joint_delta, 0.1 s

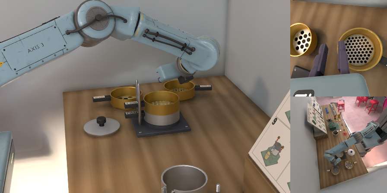R joints -29 70 -28 52 44 106 25, 652 359 74, -32 72 -61, 92 39 -2, 23. Torso joints 491. Camera 350 -822 552, 17 90 -41, 98 -20 -3

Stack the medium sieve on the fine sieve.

R500501501503503495497500
